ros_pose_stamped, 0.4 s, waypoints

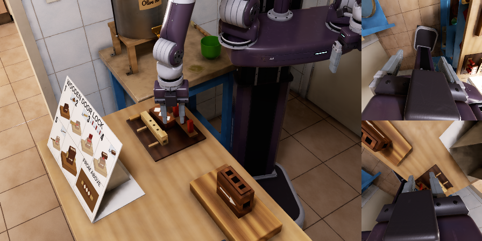R 307 -445 275, 3 0 -100, -17 -99 0, 40. L 267 103 355, 0 0 -100, 0 -100 0, 94. Base. Camera 1126 -513 1012, -73 8 -67, 15 99 -5
right_pose: {position: {x: 0.3071, y: -0.4453, z: 0.2748}, orientation: {x: 0.996, y: -0.085, z: 0.014, w: 0.001}}
right_gripper: {position: 0.0398}
left_pose: {position: {x: 0.2668, y: 0.1030, z: 0.3548}, orientation: {x: -1.000, y: 0.000, z: 0.001, w: 0.001}}
left_gripper: {position: 0.0940}
base: {forward: 0.0000, left: 0.0000, turn_left: 0.000}

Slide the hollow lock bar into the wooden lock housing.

right_pose: {position: {x: 0.2822, y: -0.4504, z: 0.2473}, orientation: {x: 0.950, y: -0.309, z: 0.047, w: 0.013}}
left_pose: {position: {x: 0.2668, y: 0.1029, z: 0.3548}, orientation: {x: -1.000, y: 0.000, z: 0.000, w: 0.001}}
base: {forward: 0.0000, left: -0.0001, turn_left: 0.001}
